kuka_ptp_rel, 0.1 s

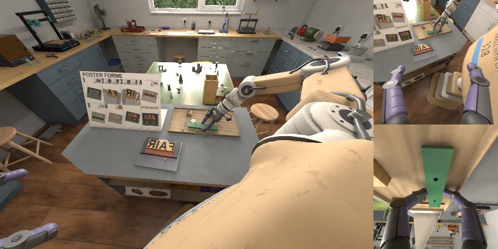R joints 97 86 -124 102 -34 10 -27, 372 -445 24, 39 36 -84, -68 74 0, 29, tips 0 -24 146, 0 22 147. L joints 96 51 -44 144 -65 23 -135, 262 86 346, 12 -76 -63, -95 -28 16, 126, tips 0 75 146, 0 -74 147. Torso joints 516. Base. Head -42 47. Camera 79 -55 546, 51 -46 -73, -67 -74 0

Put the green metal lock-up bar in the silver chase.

R: PTP_REL {A1 1.99, A2 1.05, A3 2.28, A4 2.81, A5 -4.09, A6 -1.29, A7 1.62}
R: GRIP(14.0)
